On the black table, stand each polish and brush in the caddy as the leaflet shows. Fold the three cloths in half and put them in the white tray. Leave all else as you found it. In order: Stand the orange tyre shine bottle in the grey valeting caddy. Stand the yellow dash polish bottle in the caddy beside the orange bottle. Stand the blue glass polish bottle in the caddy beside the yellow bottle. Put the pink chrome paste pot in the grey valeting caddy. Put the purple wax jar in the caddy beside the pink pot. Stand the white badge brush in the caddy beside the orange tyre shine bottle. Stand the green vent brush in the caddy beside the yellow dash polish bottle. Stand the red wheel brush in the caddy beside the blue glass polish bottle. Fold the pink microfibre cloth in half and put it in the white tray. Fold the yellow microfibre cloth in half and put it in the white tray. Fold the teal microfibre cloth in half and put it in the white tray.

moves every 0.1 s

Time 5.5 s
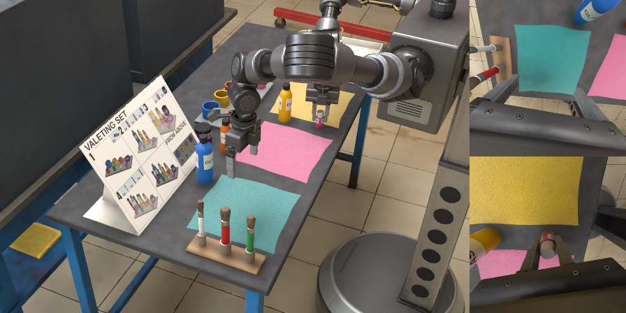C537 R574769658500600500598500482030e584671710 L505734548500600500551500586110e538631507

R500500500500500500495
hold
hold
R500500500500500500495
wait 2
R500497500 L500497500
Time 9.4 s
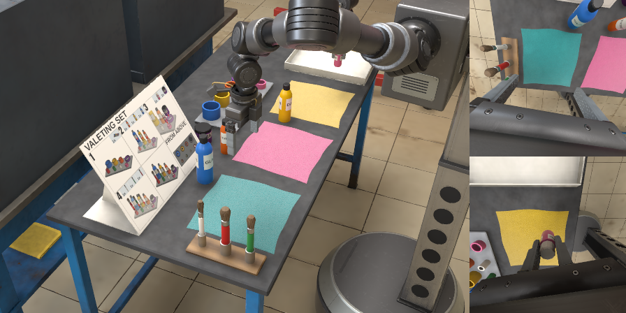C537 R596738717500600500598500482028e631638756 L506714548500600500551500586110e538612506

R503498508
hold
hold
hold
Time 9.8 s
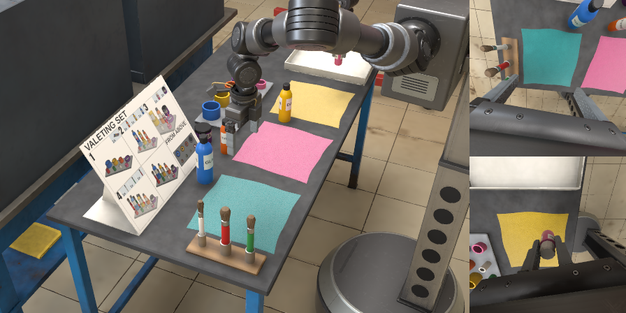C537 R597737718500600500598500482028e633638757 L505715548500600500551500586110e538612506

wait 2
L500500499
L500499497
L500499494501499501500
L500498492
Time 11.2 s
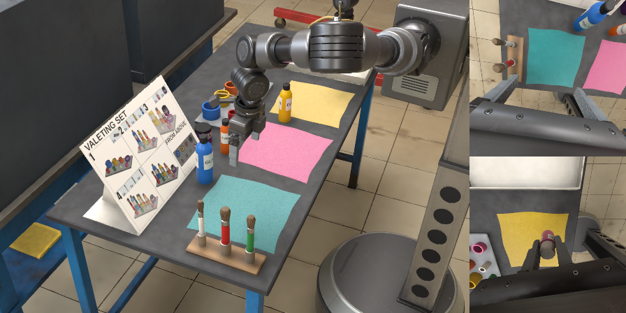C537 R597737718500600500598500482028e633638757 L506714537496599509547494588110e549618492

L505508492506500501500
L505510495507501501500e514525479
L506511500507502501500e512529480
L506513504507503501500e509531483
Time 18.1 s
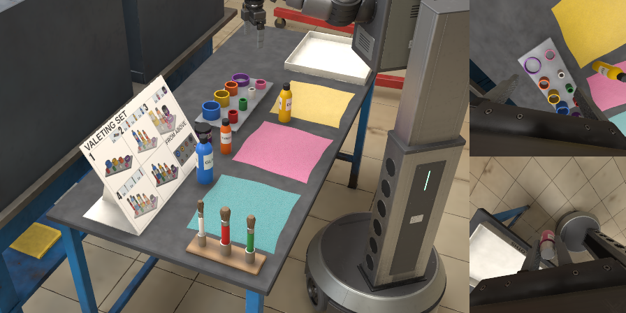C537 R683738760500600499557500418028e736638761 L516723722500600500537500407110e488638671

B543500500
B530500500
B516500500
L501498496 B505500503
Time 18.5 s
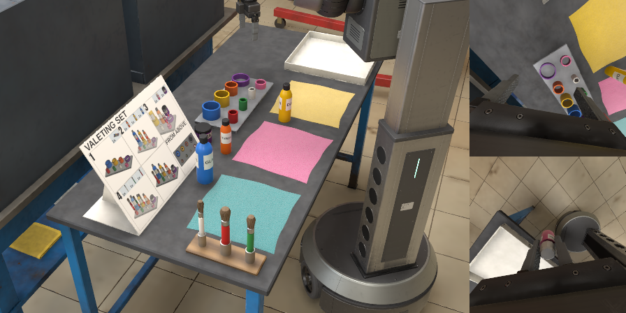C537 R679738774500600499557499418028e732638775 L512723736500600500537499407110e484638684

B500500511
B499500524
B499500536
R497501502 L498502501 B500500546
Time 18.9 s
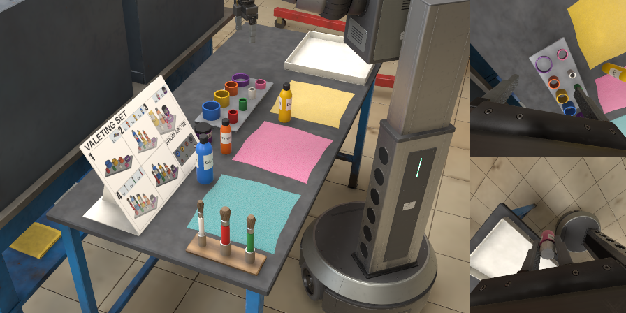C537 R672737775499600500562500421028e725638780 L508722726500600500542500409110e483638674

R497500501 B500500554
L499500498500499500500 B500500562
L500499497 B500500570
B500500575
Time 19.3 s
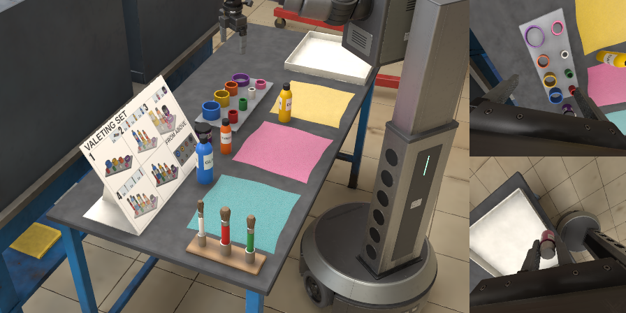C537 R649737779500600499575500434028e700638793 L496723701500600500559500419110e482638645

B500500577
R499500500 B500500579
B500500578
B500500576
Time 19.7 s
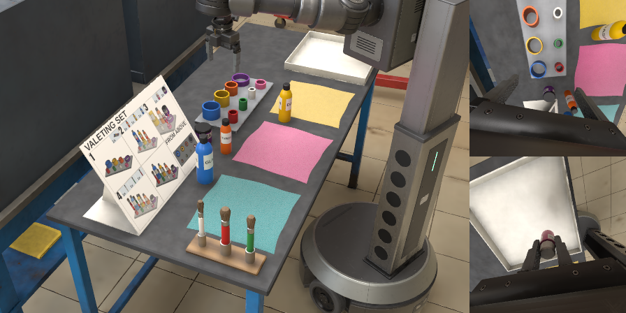C537 R619737777500600499588500453028e665638803 L489723666500600500576500435110e488639608

B500500572
B500500567
B500500560
B500500551
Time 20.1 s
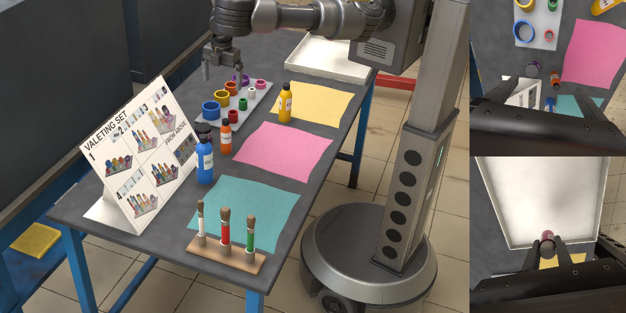C537 R595737770500600500596500472028e635638805 L490723635500600500588500452110e501639578

R501500501 B500500541
L500499501 B500500531
R502500501 B500500519
L500499502 B500500508
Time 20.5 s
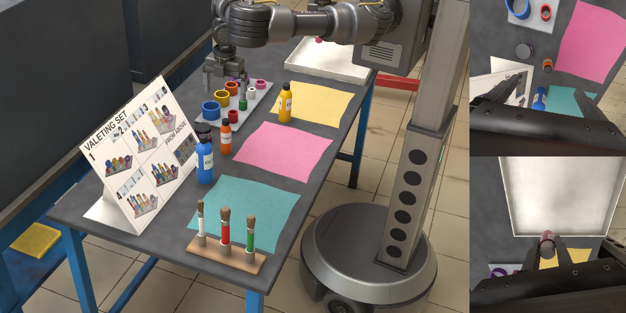C537 R584737765500600500598500482028e620638804 L492723620500600500592500461110e509638565

hold
R501500501 L501500502
L501500501500501500500
hold
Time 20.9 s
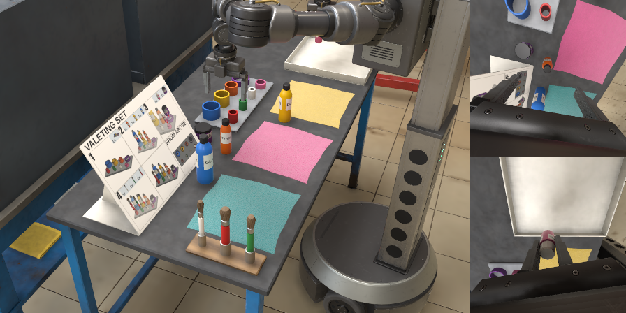C537 R584737765500600499598500482028e620638804 L493722621500600500592500461110e509638565

hold
L500504500500502500495
L500509501500504500481e499499503
L500517502500507500500e498498504
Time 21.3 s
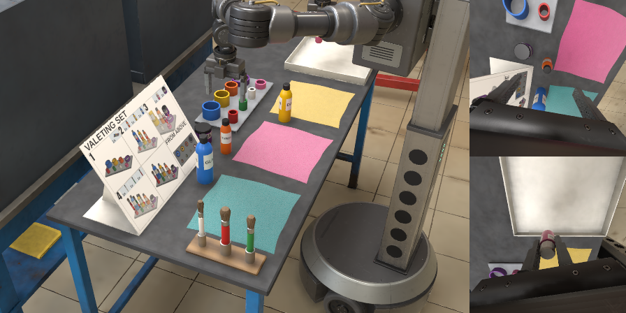C537 R584737765500600500598500482028e620638804 L493724621500600500591500458098e508639565

L500523502500511500476e497499506
L501529501500513500500e495507508
L501533502500514500485
L500534502500513500500
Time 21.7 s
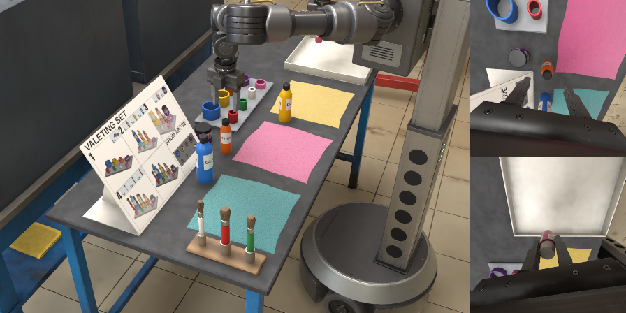C537 R584737765500600499598500482028e620638804 L493735622500600500583500444062e507641568

L500534502500512500500
L500533501
L501534500e497526502
L501534500e497526504
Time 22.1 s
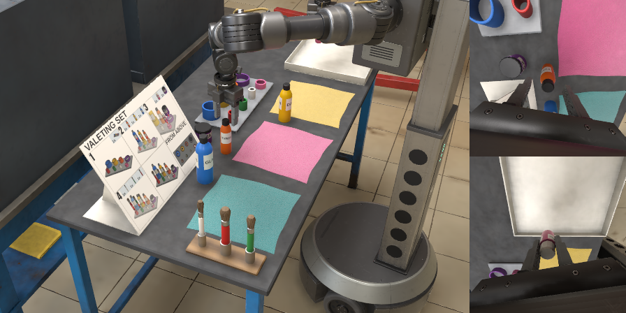C537 R584737765500600499598500482028e620638804 L493748622501600500576499435062e504649571

L500534500
L500531500
L500529499
L500521500
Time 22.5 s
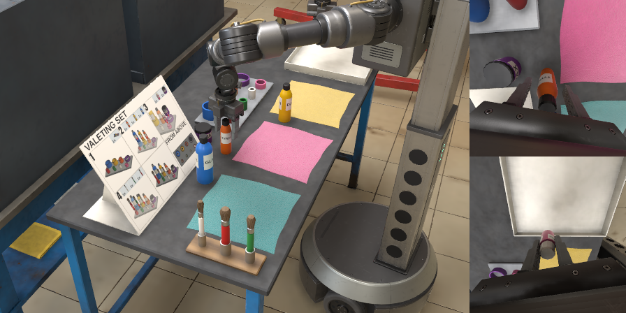C537 R584737765500600500598500482028e620638804 L493761622501600500576499435062e503657573

L500514500
hold
L501502500
hold
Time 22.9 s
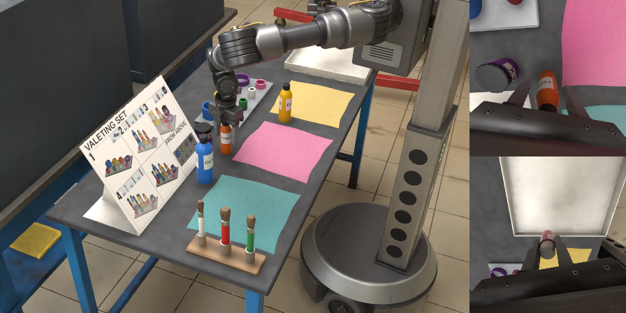C537 R584737765500600500598500482028e620638804 L493765622500600500576500435062e503659574

hold
hold
L500500500500501500495
hold
L500500500500500500495
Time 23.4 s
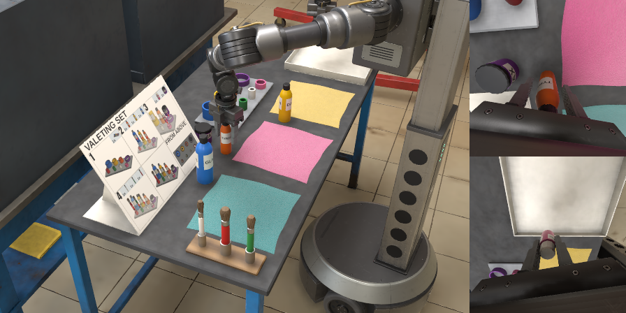C537 R584737765500600500598500482028e620638804 L493765622500600500576500435057e503659574

L500500500500500500495
hold
hold
L500499500500500500495
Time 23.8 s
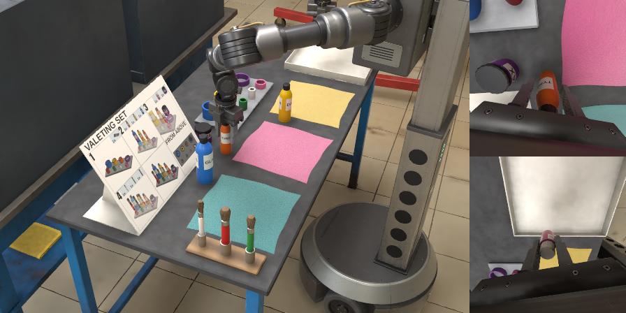C537 R584737765500600499598500482028e620638804 L493765622500600500576500435047e503659574

hold
L500500500500500500495
hold
L500500500500500500495
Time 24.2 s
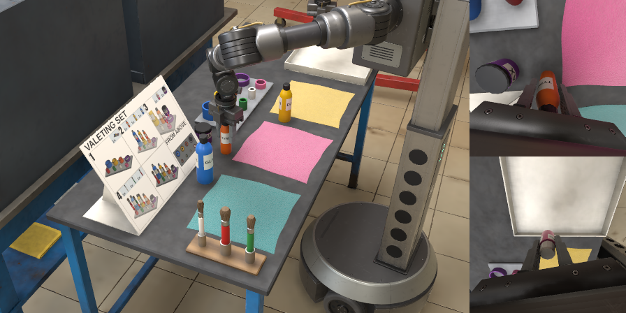C537 R584737765500600499598500482028e620638804 L493765622500600500576500435037e503659574

hold
L500499500500500500495
hold
L501500500500500501495
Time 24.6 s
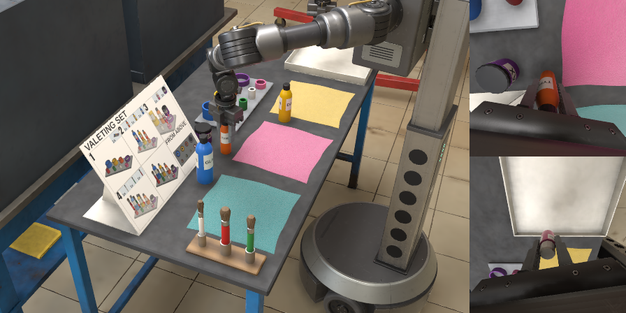C537 R584737765500600499598500482028e620638804 L493765622500600500576500435035e503659574

hold
L501500500500500500495
hold
L500500500500500500504
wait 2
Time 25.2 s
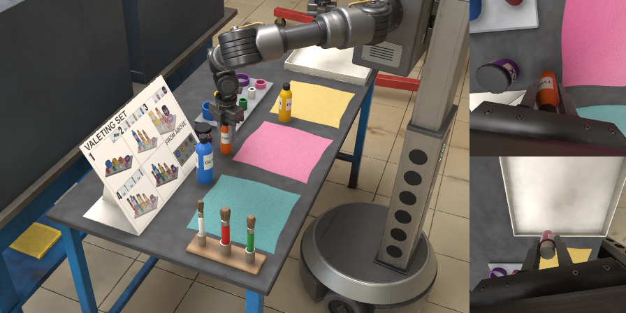C537 R584737765500600500598500482028e620638804 L493765622500600500576500435035e503659574

L500494500
L500488499
L500477500
L500468500
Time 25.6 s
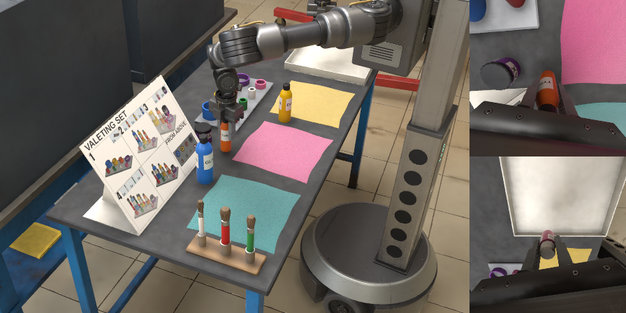C537 R584737765500600499598500482028e620638804 L493761622500600500576500435035e504657573

L500459501e503475494
L501458503500499499500
L501464511500496499500
L501473522500494500500
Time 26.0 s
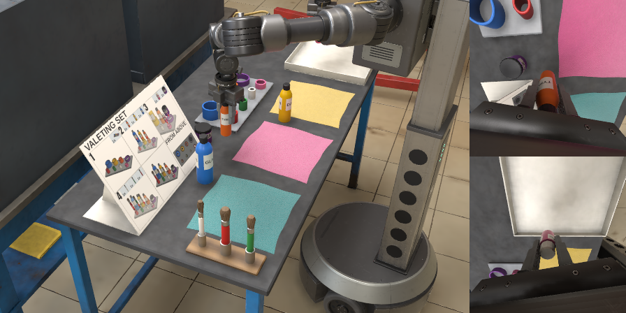C537 R584737765500600500598500482028e620638804 L493745624500600500577500437035e505648571

L501485533499491500500
L502493542500488500500
L502498545500486500500
L503500545500486500500
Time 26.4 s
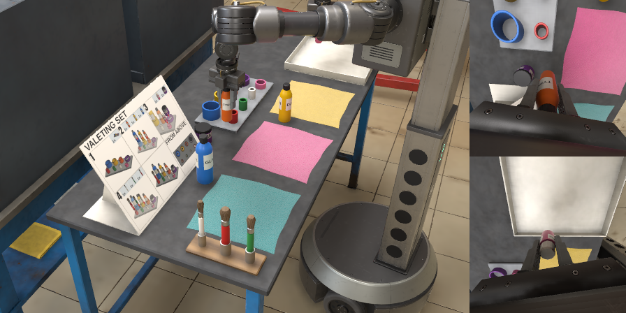C537 R584737765500600500598500482028e620638804 L493741638500600500586500449035e500646584

L503500545500486500500e492498545
L503500545501486500500
L502499546501486500500
L503499545500487500500
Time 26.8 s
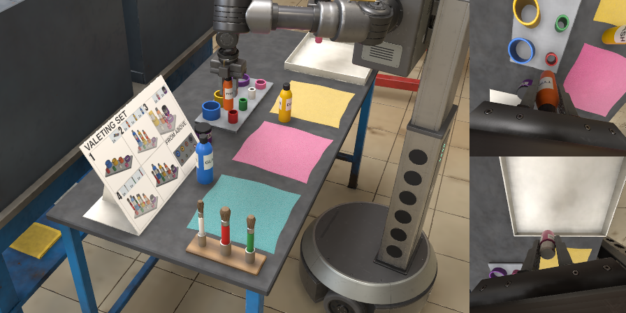C537 R584737765500600500598500482028e620638804 L494741656500600500594500466035e498647601

L503499545500487500500
L503500546500486500500
L502500545501486500500
L502499545501487500500
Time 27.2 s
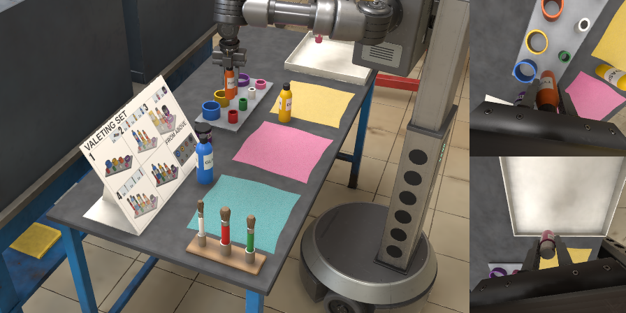C537 R584737765500600500598500482028e620638804 L495741674500600500599500484035e498649618

L502499545500487500500e508501544
L503500546500486500500e511497547
L503499545500486501500e514494547
L503499544500486501500e515499544
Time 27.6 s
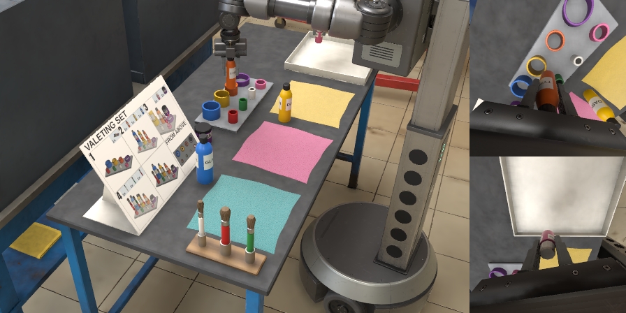C537 R584737765500600500598500482028e620638804 L496741692501600500600499503035e502648636

L502499542501486501500e517503542
L502502537501486500500
L501509530501490500500
L501515523500495500500
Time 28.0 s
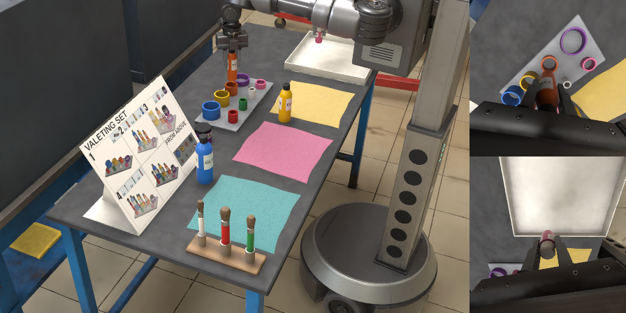C537 R584737765500600499598500482028e620638804 L497742707500600500598500520035e508651651

L501518514500498500500
L501515506
L500508500
hold
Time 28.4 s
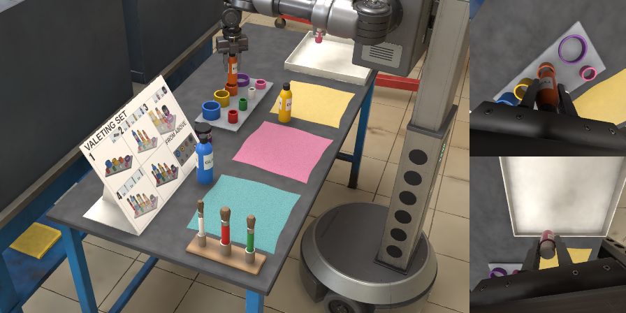C537 R584737765500600499598500482028e620638804 L497748710500600500598500522035e511655655

hold
hold
hold
L499500500
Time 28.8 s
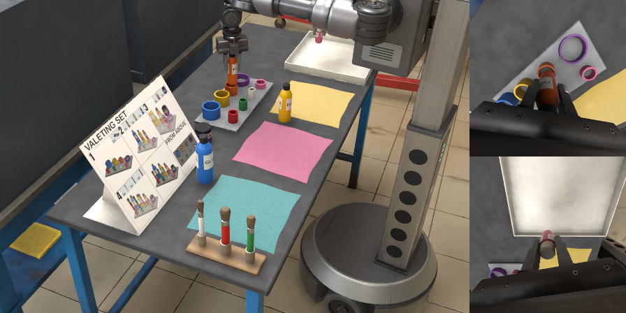C537 R584737765500600499598500482028e620638804 L497748710500600500598500522035e511655655

L498500500
L498501500
L499501500
L499503500
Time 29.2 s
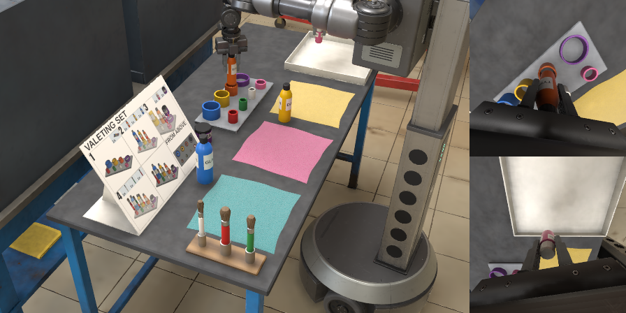C537 R584737765500600499598500482028e620638804 L496749710500600500598500522035e511656656

L500504500
L500505500
L500505499
L500505499
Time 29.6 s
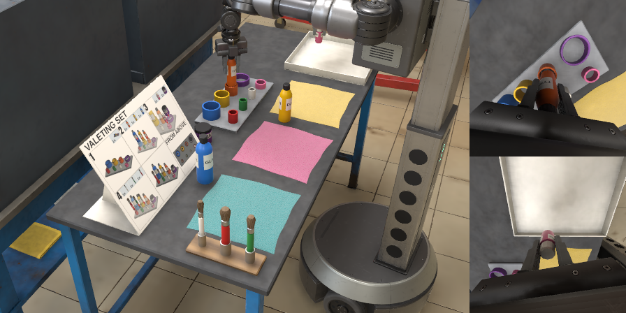C537 R584737765500600499598500482028e620638804 L496751710500600500598500522035e511657656

L500506499
L500506500
L500506500
L500505500
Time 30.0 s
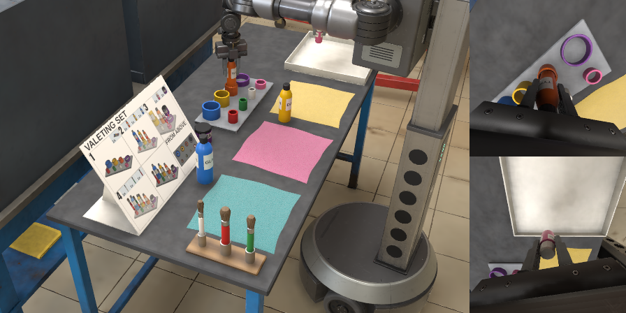C537 R584737765500600499598500482028e620638804 L496753710500600500598500522035e511659656

L500505500
L500505500
L500505500
L500505499
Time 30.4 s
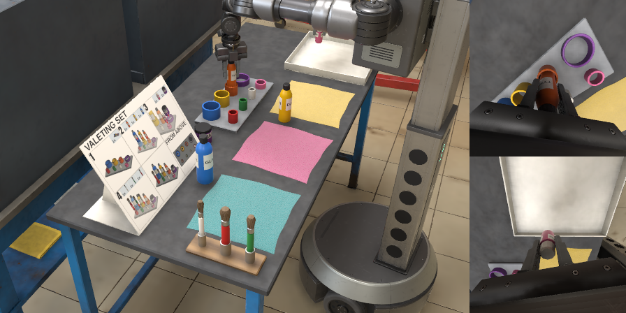C537 R584737765500600499598500482028e620638804 L496756710500600500598500522035e512661657

L500506500
L500506500
L501506500
L500505500
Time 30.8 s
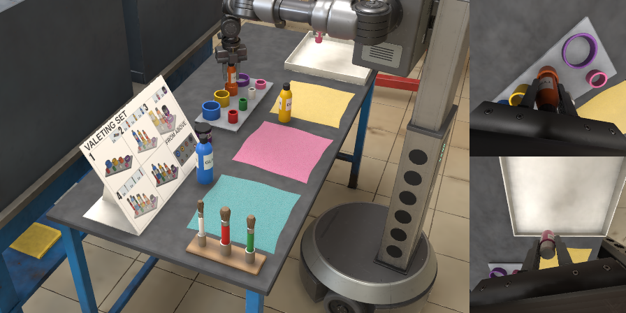C537 R584737765500600499598500482028e620638804 L496758710500600500598500522035e512662657

L500505500
L500504500
L501503499
L500502499
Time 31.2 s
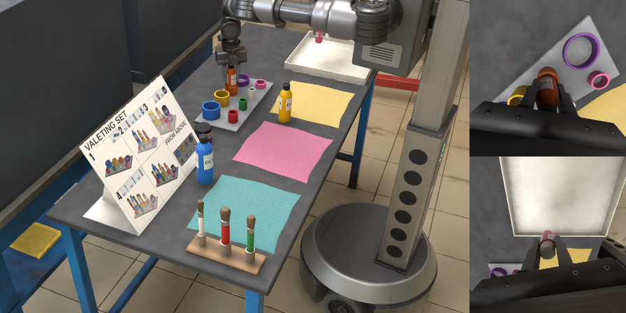C537 R584737765500600499598500482028e620638804 L496760710500600500598500522035e512664657

L500502500
L500503500
L500500500
hold
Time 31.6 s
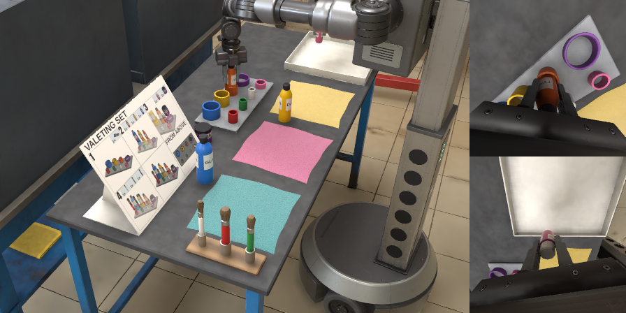C537 R584737765500600500598500482028e620638804 L496760710500600500598500522035e513664658

hold
hold
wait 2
L500500499500500500525
hold
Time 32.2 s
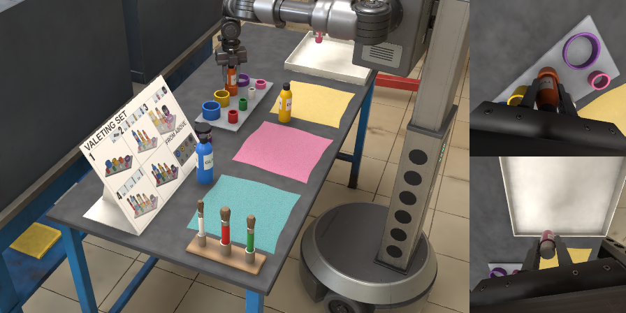C537 R584737765500600499598500482028e620638804 L496760710500600500598500522035e512664657

hold
hold
hold
hold
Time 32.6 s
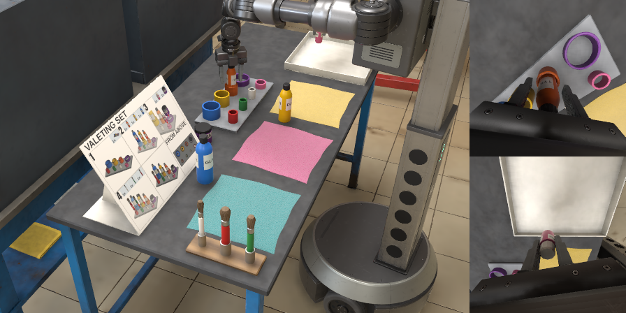C537 R584737765500600499598500482028e620638804 L496760710500600500598500522060e512664657

hold
hold
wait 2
L501494500
L501487500
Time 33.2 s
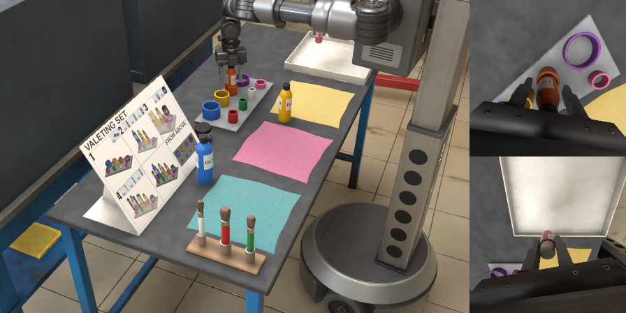C537 R584737765500600499598500482028e620638804 L496760710500600500598500522060e512664657

L500476500
L499468500
L500459500
L501456499
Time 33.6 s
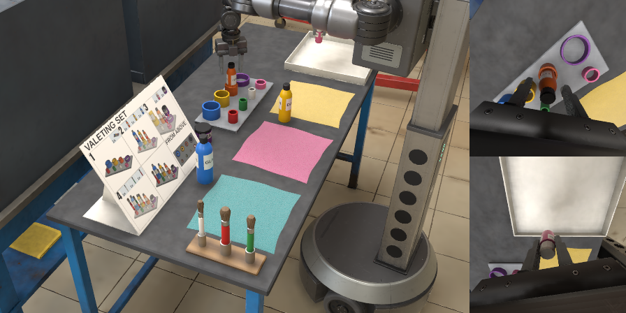C537 R584737765500600499598500482028e620638804 L496748710500600501598500522060e511656655

L505458495500502500500e496466490
L512464490500504500503e496465488
L523477482499508500500e493472481
L531490475499511500504e490484476
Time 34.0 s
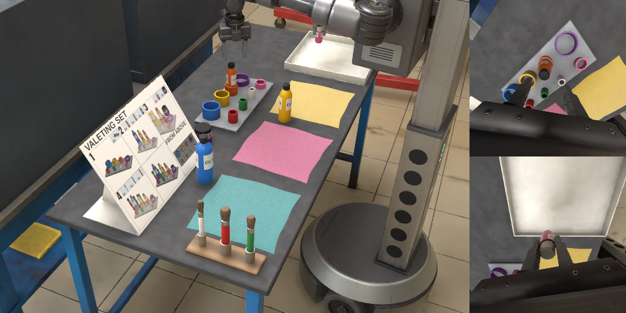C537 R584737765500600499598500482028e620638804 L500734707500600500599500517063e508643650

L535499471500513500500e489493474
L536500470500514499500e490495475
L536500470500514499500e492495478
L537500471500514500503
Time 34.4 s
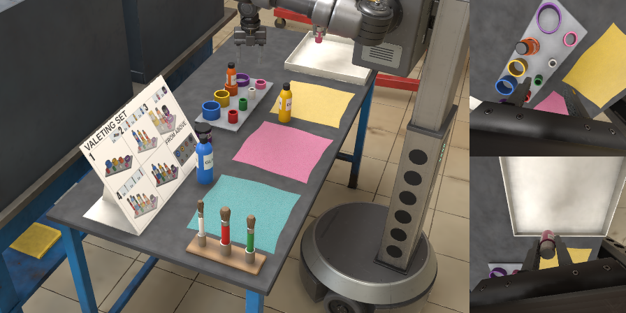C537 R584737765500600499598500482028e620638804 L514734695500600501600500499064e505641640

L537500471500514500500
L537500471499514499500
L536500470499513499500
L536501471499513500503
